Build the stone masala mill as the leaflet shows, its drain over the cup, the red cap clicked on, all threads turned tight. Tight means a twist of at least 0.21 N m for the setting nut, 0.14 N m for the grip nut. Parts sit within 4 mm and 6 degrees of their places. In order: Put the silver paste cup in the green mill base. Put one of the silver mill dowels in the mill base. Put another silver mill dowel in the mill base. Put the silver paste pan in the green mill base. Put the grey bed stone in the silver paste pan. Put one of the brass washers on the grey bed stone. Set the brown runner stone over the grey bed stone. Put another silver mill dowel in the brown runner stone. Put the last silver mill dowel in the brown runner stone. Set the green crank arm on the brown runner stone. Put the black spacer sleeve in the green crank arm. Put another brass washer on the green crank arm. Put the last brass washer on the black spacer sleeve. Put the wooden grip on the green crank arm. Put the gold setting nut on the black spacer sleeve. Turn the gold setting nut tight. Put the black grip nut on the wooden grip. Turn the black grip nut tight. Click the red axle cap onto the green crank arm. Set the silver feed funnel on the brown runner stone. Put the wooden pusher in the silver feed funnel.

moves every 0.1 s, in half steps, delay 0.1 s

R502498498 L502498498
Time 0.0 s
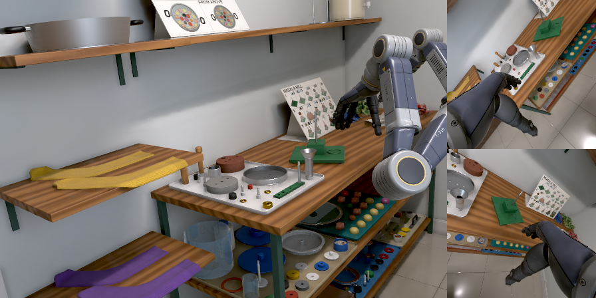C516 R647573612500600500455500589096t515488623i521606624m504606625r487607622l472604602e670574535 L587571521500600500545500411096t515512623i521394624m504394625r487393622l472396602e585581452

hold
R500496502502500502500
R497490506503500507500e502502511
R492482509504498509500e503504517
R487476514506498511500e503502519
R483468517507498516500e504502523
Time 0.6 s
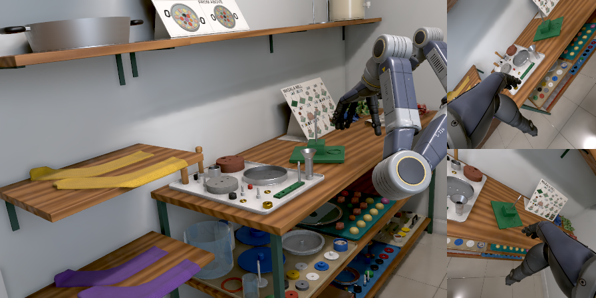C516 R643568615493600504455493589096t515488623i521606624m504606625r487607622l472604602e670575538 L587571521500600500545500411096t515512623i521394624m504394625r487393622l472396602e585581452

R479462516509496520500e507506530
R476456518510496522500e510508534
R474450518512494525500e512508537
R471446515511492526500e513508541
R470444511511492526500e516508546
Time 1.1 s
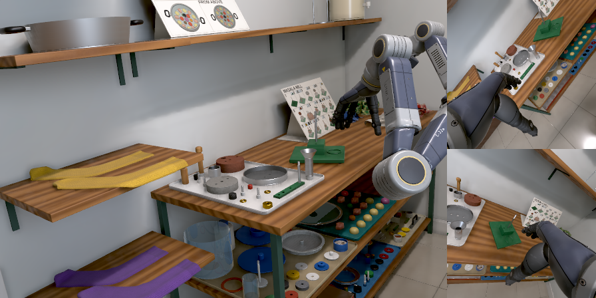C516 R634555620471595513453474585096t515488623i521606624m504606625r487607622l472604602e673576548 L587571521500600500545500411096t515512623i521394624m504394625r487393622l472396602e585581452

R468442506509488528500e520508548
R467444502507486528500e525508553
R466448496507484528500e529510554
R466452488506480525500e533512555
R469458480502478525500e538510558
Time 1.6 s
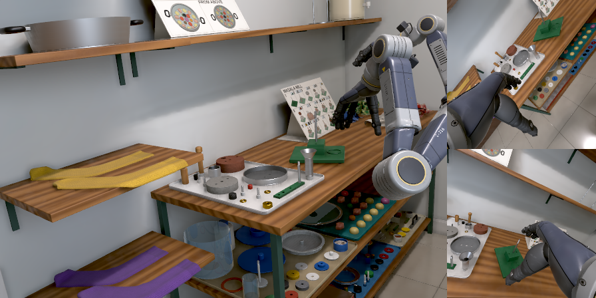C516 R623540619447584512449457575096t515488623i521606624m504606625r487607622l472604602e680578563 L587571521500600500545500411096t515512623i521394624m504394625r487393622l472396602e585581452

R472464475498476524500e544510559
R477472471494476521500e548508560
R485480473493476517500e558506563
R498484479493478515500e569502568
R514486490494484511500e580496572
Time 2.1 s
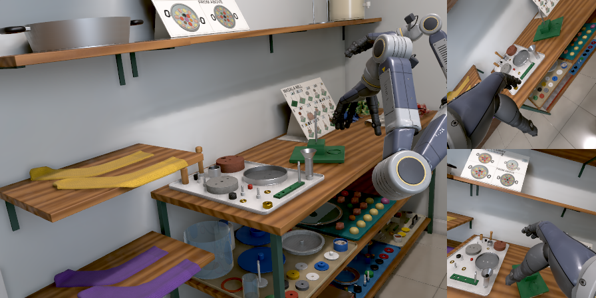C516 R618534612433575496442452565096t515488623i521606624m504606625r487607622l472604602e694580580 L587571521501600500545500411096t515512623i521394624m504394625r487393622l472396602e586581452

R529488509501492506500e587488569
R542488528509500504500e594482564 L504498499
R554488540518508501500e599476559
R560492548523512496500e602472551
R564500552524514492500e604466541
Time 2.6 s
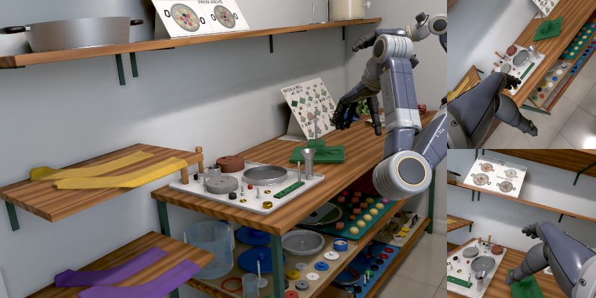C516 R630532622434575510444443561096t515488623i521606624m504606625r487607622l472604602e721574597 L587571521500600500545500411096t515512623i521394624m504394625r487393622l472396602e585581452

R566510553522514490500e606468530
R568520551518514489500e604468519
R569530547517514487500e606472509
R571542546513514484500e604470501
R571548544509512483500e597470493
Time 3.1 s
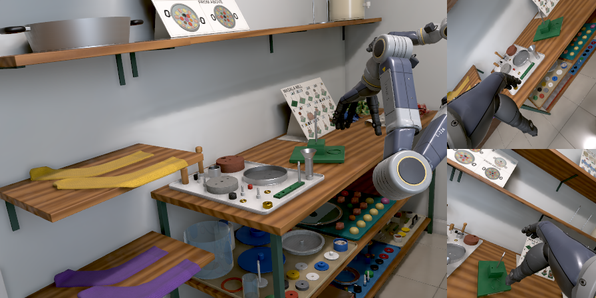C516 R647539635446579529445440559096t515488623i521606624m504606625r487607622l472604602e750566601 L587571521500600500545500411096t515512623i521394624m504394625r487393622l472396602e586581452

R574552540505512483500e592470486
R575554536501512484500e585472481
R575554532501512486500e578476476
R574556528499510486500e572478473
R571554521496510487500e562474473
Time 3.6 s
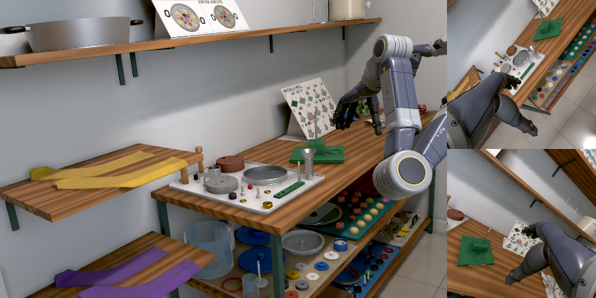C516 R670557646463586536443448564096t515488623i521606624m504606625r487607622l472604602e773558596 L587571521500600500545500411096t515512623i521394624m504394625r487393622l472396602e586581452

R566550518496510489500e556478472
R561544513496510491500e545480474
R555540510496508491500e537486476
R548534507495506493500e530486479
R540526505495506495500e526486482
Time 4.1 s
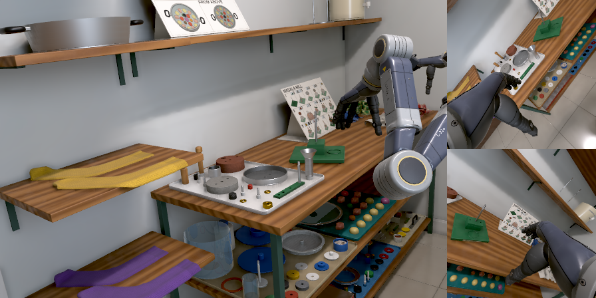C516 R685568650472590535445456571096t515488623i521606624m504606625r487607622l472604602e786554588 L587571521500600500545500411096t515512623i521394624m504394625r487393622l472396602e586581452

R530520501497504495500e514490488
R518512499498502498500e510496492
R510504500498502498500
R504502499
R500500498500500500500
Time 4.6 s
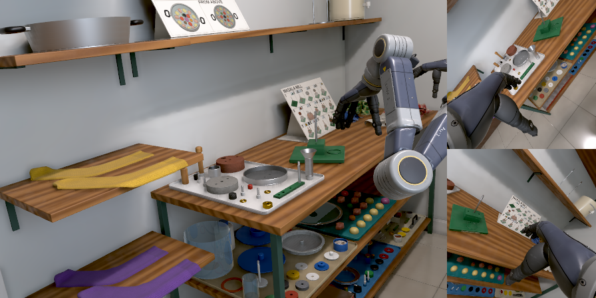C516 R689571650475591534446458573096t515488623i521606624m504606625r487607622l472604602e788552586 L587571521500600500545500411096t515512623i521394624m504394625r487393622l472396602e586581452

hold
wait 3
R503498496
hold
hold
hold
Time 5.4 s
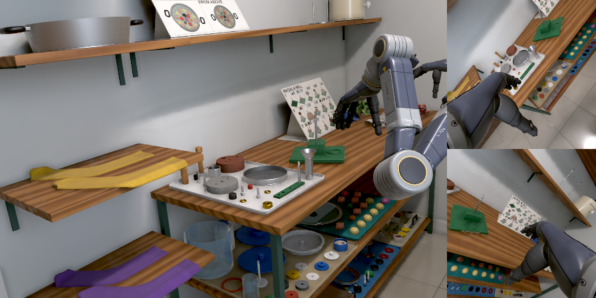C516 R689571650475591534446458573096t515488623i521606624m504606625r487607622l472604602e788552586 L587571521500600500545500411096t515512623i521394624m504394625r487393622l472396602e586581452

B501501502
B506505509
R500498498 B514512519
B522519530
B528525539
B534530548
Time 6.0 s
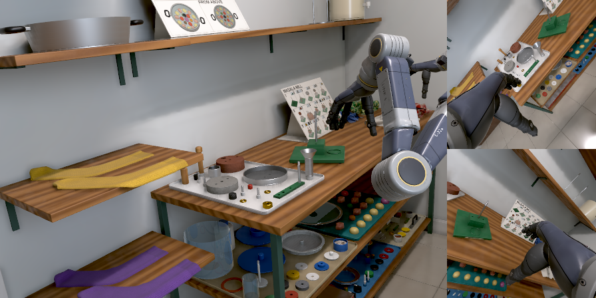C516 R664571653471591531440458568096t515488623i521606624m504606625r487607622l472604602e768552598 L574571515500600500552500415096t515512623i521394624m504394625r487393622l472396602e578581446

B539535556
B543539562
B545542566
B547545570
B549546572
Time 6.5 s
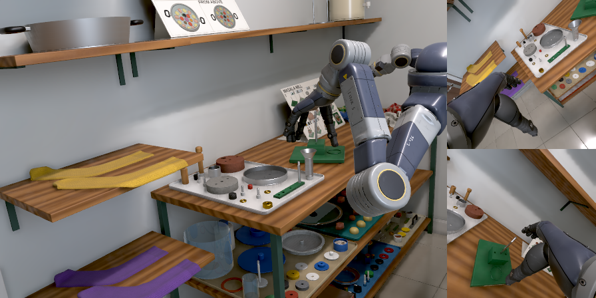C516 R603571650466591524426458553096t515488623i521606624m504606625r487607622l472604602e709552620 L544571497500600500569499428096t515512623i521394624m504394625r487393622l472396602e561581428

B549546571
B547544569
B545542566
B542539561
B538535555
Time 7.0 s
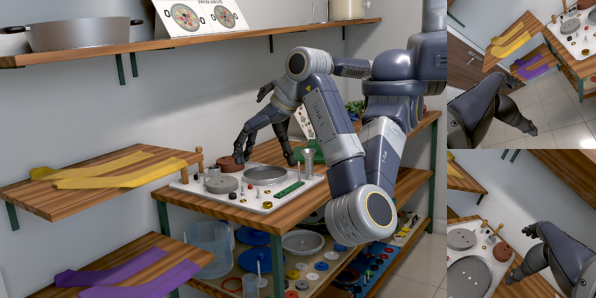C516 R529571628461591515415458532096t515488623i521606624m504606625r487607622l472604602e642552628 L513571464501600500586499449096t515512623i521394624m504394625r487393622l472396602e548581403

R504498499 B533529547
B527523538
B520518528
B513511518
B505504508
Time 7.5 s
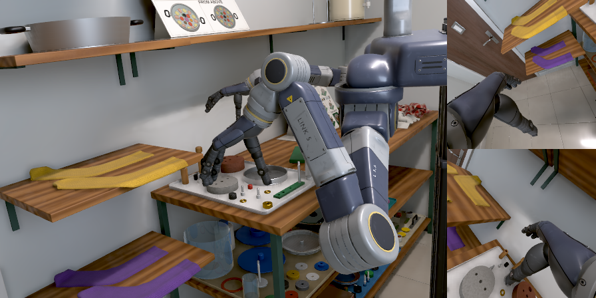C516 R489571606459591509411458518096t515488623i521606624m504606625r487607622l472604602e607552625 L498571442501600500593499463096t515512623i521394624m504394625r487393622l472396602e544581390

hold
hold
hold
hold
hold
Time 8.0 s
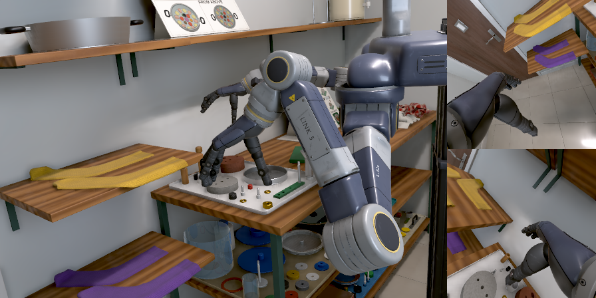C516 R490570607459591508411458518096t515488623i521606624m504606625r487607622l472604602e606552625 L500571442500600500593500463096t515512623i521394624m504394625r487393622l472396602e544581390

hold
hold
hold
hold
hold
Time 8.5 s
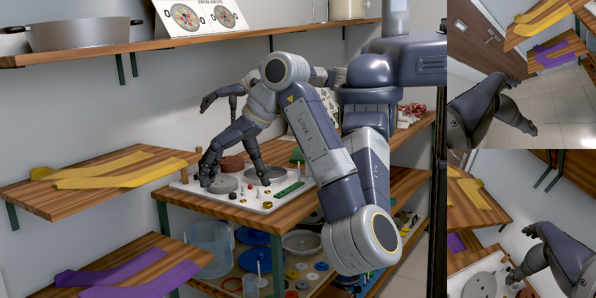C516 R489571606459591508411458518096t515488623i521606624m504606625r487607622l472604602e606552625 L499571442500600500593500463096t515512623i521394624m504394625r487393622l472396602e544581390

Rr500499500
Ri501500500m501500500r500482501l500495503
Ri502500500r501452490l503467506
Ri502500500m502500500r502439461l507440489
Rr502459450l507445459
Rr501485464l502474455
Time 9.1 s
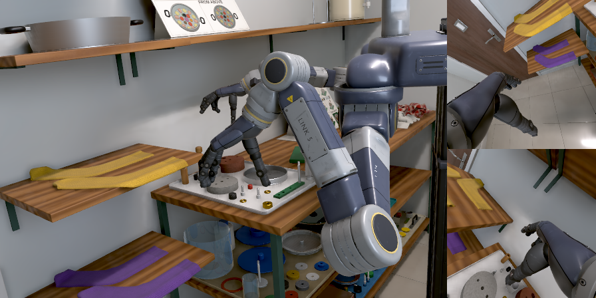C516 R489571606459591508411458518096t515488623i523606624m506606625r489541578l479538578e606552625 L499571442500600500593500463096t515512623i521394624m504394625r487393622l472396602e544581390

Rr501498482l501496474
Rl500501491
R502500500500502500500t500503501i500494501m500497500r500500495l501500496
R502506513499512496500t500511501i500485501m500488500
R501514527498524491500t500512501m500488500
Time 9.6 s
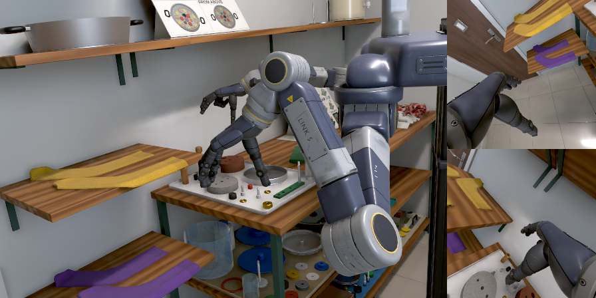C516 R489572608461592510412460524085t515495625i523594626m506598625r490540566l479539560e605552625 L499571442500600500593500463096t515512623i521394624m504394625r487393622l472396602e544581390

R498532542496536487500t500511500i501496500m500489500
R497552560493546482500t500504500i501498500m500495500e458500496
R495570572491554482500t500502500i500497500m500499500e454502496
R495584580489558482500t500507501i500495500m500497500r500501499l500500498e448510493
R493588584487558483500t500503500i499500500m500499500r500501500l500500499
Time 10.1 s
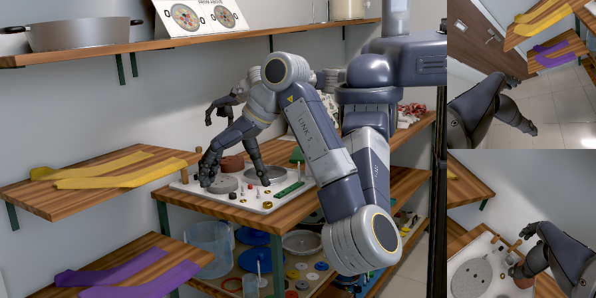C516 R488590627483597515428478566069t515505625i524588625m506590625r490540565l479539559e594553623 L499571442500600500593500463096t515512623i521394624m504394625r487393622l472396602e543581390

R489590583484556485500t500499500i500502500r500500501
R484594578484556487500l500500501
R480596576484556489500t500498500e417524466
R474588562485550491500
R467576547487542494500
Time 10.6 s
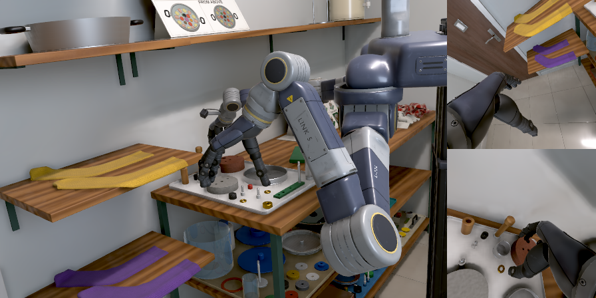C516 R483615647499600503468497595072t515503625i524590625m506590625r490540566l478539560e574561616 L499571442500600500593500463096t515512623i521394624m504394625r487393622l472396602e544581390

R467556523492526497500
R471536505496512499500
R482516499500504502500
hold
hold
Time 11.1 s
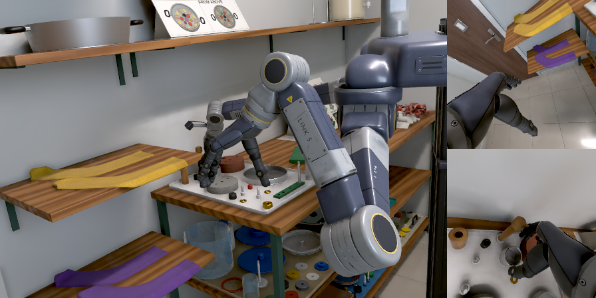C516 R477622648500600500477500597072t515503625i524590625m506590625r490540566l478539560e562563607 L499571442500600500593500463096t515512623i521394624m504394625r487393622l472396602e544581390

hold
hold
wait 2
R500500500
hold
hold
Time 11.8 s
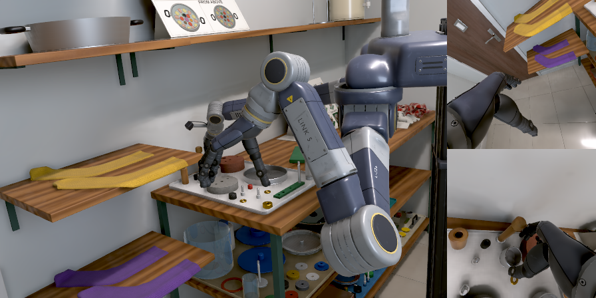C516 R477622649500600500477500597072t515503625i524590625m506590625r490540566l478539560e561563607 L499571442500600500593500463096t515512623i521394624m504394625r487393622l472396602e544581390

hold
R504512501
R504526503
R504532503
R504530501
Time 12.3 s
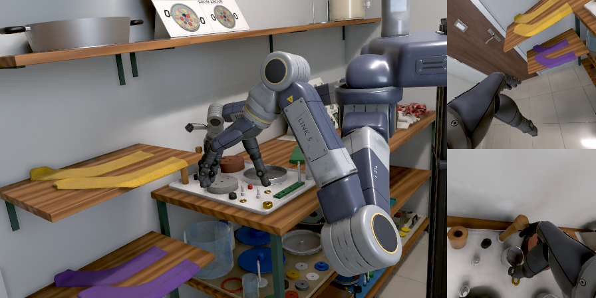C516 R477626649500600500477500597072t515503625i524590625m506590625r490540566l478539560e561565606 L499571442500600500593500463096t515512623i521394624m504394625r487393622l472396602e544581390

R504528501
R504526501
R504524501
R502520500
R502512498
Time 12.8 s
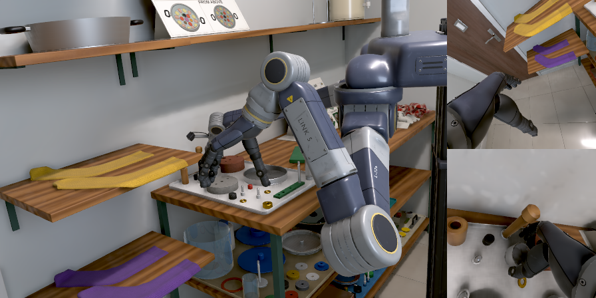C516 R477634649500600500477500597072t515503625i524590625m506590625r490540566l478539560e560569604 L499571442500600500593500463096t515512623i521394624m504394625r487393622l472396602e544581390

hold
hold
Rt500503500i500496500m500496500
Rt500504500m500495500
Ri500495500m500495500
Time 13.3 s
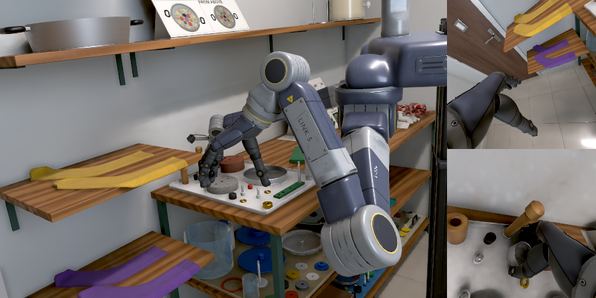C516 R478635649500600500477500597067t515505625i524587625m506587625r490540566l478539560e560569604 L499571442500600500593500463096t515512623i521394624m504394625r487393622l472396602e544581390

Rt500503500i500495500m500495500
Rt500503500i500495500m500495500
Rt500504500i500495500m500495500
Ri500495500m500495500
Rt500504500i500495500m500495500
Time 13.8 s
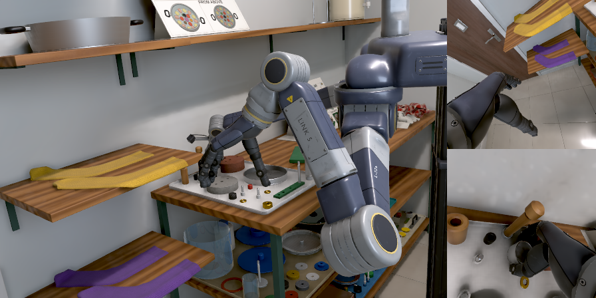C516 R478635649500600500477500597053t515510625i524579625m506578625r490540566l478539560e560569604 L499571442500600500593500463096t515512623i521394624m504394625r487393622l472396602e544581390

Rt500504500i500495500m500495500
Rt500504500i500495500m500495500
Rt500499500i500495500m500495500
Ri500495500m500500499
Ri500495500
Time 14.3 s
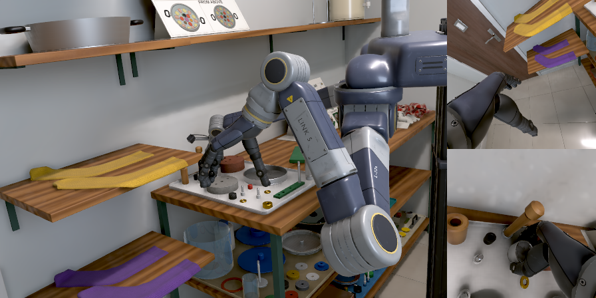C516 R478635649500600500477500597048t515510625i524571626m506575625r490540566l478539560e560569604 L499571442500600500593500463096t515512623i521394624m504394625r487393622l472396602e544581390

Ri500494500m500501500
Rt500507499i500497499m500496500r500500499
Rt501515499i499496499m500493499r500500497l501500497
Rt501520498i499493498m500491498
Rr500500497
Rt501519497i499490497m500490497r500500497l501501497
Rr500500497
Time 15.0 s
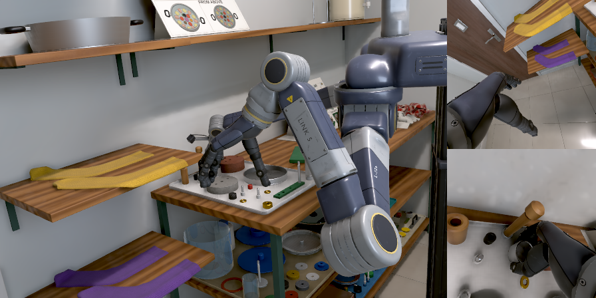C516 R478635649500600500477500597043t515513625i524570625m506573625r490540562l479539556e560569604 L499571442500600500593500463096t515512623i521394624m504394625r487393622l472396602e544581390

Ri499490498r500500497l500500498
R502496498r500501497l500500498
R505480497
R511460496r500501497l500501498e515480519
R526440489500502500500e532472534
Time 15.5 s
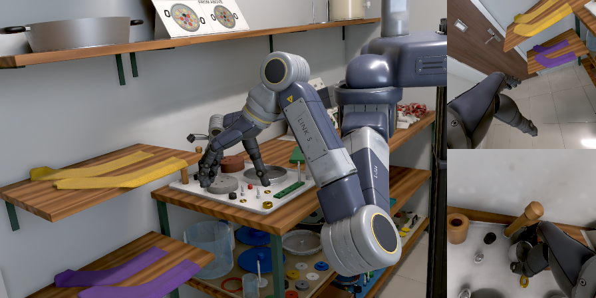C516 R478631649500600500477500597043t515513624i524569625m506573625r490541558l479540553e562567606 L499571442501600500593500463096t515512623i521394624m504394625r487393622l472396602e544581390

R542422479498504500500
R557408478498506500500i498491498r500501499l500501499
R569400480500508500500
R578400486500510500500e564462538
R583404491498512500500r499501499e561454534
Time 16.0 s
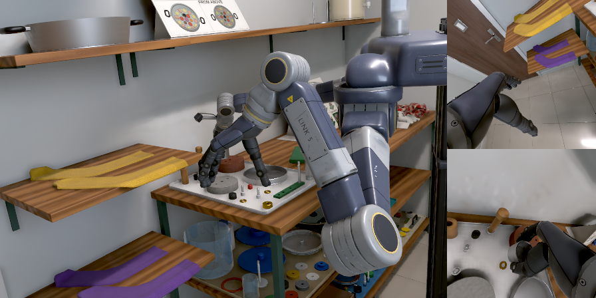C516 R494607644499600501483499599043t515513624i524569625m506573625r490542556l478541551e579559618 L499571442501600500593500463096t515512623i521394624m504394625r487393622l472396602e544581390

R590410498498514498500
R595414503498516498500
R600420510498516500500
R603426517498516500500e572468515
R606432521498518500500e573466511
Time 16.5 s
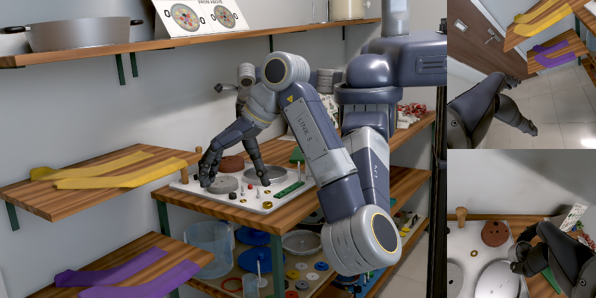C516 R520584646499600501498499600043t515513624i524569625m506573625r490543556l478542551e598549624 L499571442501600500593500463096t515512623i521394624m504394625r487393622l472396602e543581390

R609438526498520500500e579470504
R612448531498520500500e592444497
R616458533498520498500e598432487
R617466538500522498500e593450480
R617476540500522500500e588462473
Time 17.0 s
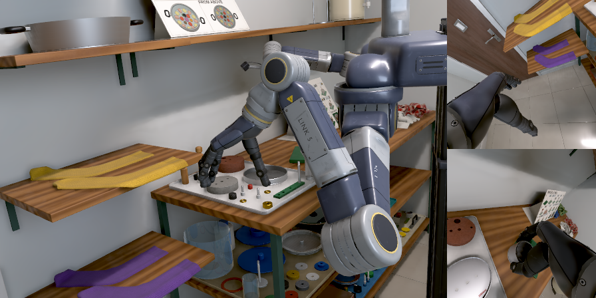C516 R551571654500600501517499598043t515513624i524569625m506573625r490543556l478542551e624536622 L499571442500600500593500463096t515512623i521394624m504394625r487393622l472396602e544581390

R616490544498522500500e585478471
R616502546498522500500e579498470
R614518545500522500500e571514470
R611532547500522498500e564524471
R604550545500520498500e554530473
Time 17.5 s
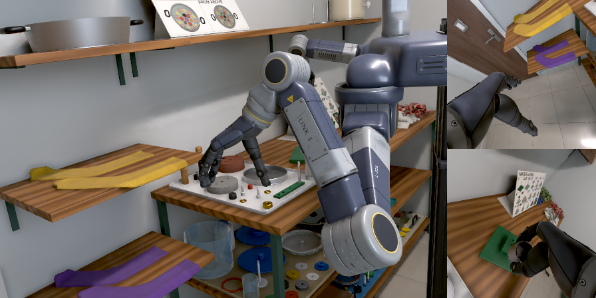C516 R579573666500600500535500594043t515513624i524569625m506573625r490543556l478542551e645537614 L499571442500600500593500463096t515512623i521394624m504394625r487393622l472396602e544581390

R594566542500518500500e547536474
R581582535502516500500e537544478
R568594531502516498500e528550483 Le498500498
R553606524500512498500e519558485
R541612518500508500500e512556488
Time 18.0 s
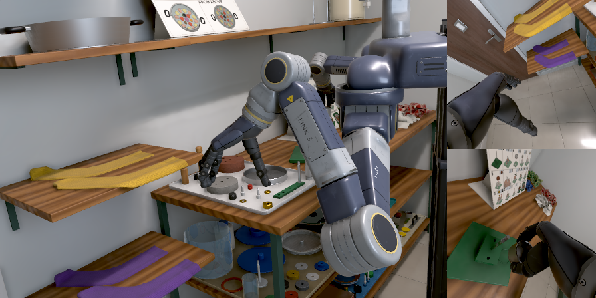C516 R603598677500600499551500586043t515513624i524569625m506573625r490543556l478542551e654549608 L499571442500600500593500463096t515512623i521394624m504394625r487393622l472396602e544581390

R528614511502506500500e506558489
R519606508e499558492
R510582502e497542493
R506560499e496526497
R504540499
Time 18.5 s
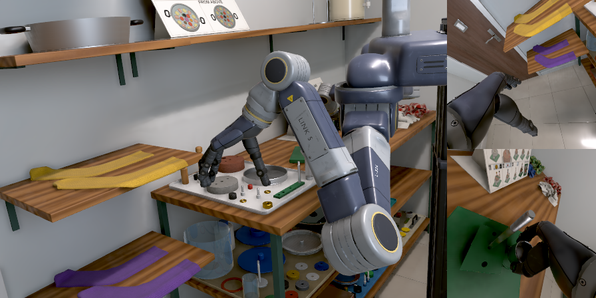C516 R608624679500600500553500585043t515513624i524569625m506573625r490543556l478542551e654562606 L499571442500600500593500463096t515512623i521394624m504394625r487393622l472396602e544581390

R502526498
R500512498
hold
hold
hold
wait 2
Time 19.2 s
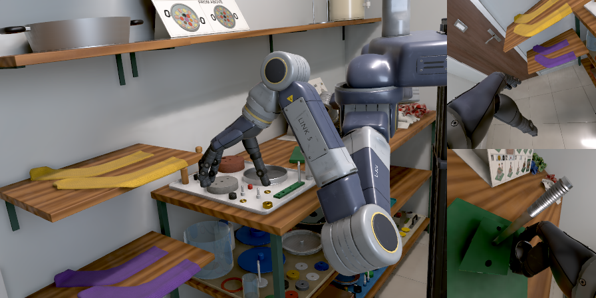C516 R608628679500600500553500585043t515513624i524569625m506573625r490543556l478542551e654564606 L499571442500600500593500463096t515512623i521394624m504394625r487393622l472396602e543581390

hold
R502496498
hold
R502498498
hold
R503502496
R503504494
R503504494
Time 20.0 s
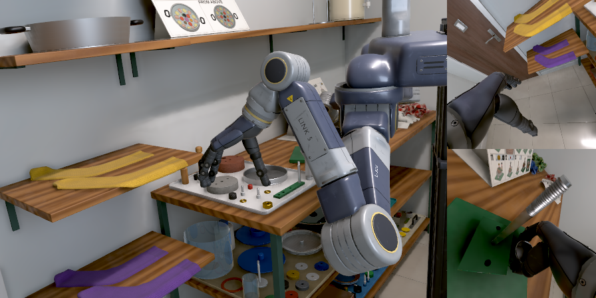C516 R608629679500600500553500585043t515513624i524569625m506573625r490543556l478542551e654564606 L499571442500600500593500463096t515512623i521394624m504394625r487393622l472396602e543581390

hold
hold
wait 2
R500506498
R500512498
R500510498
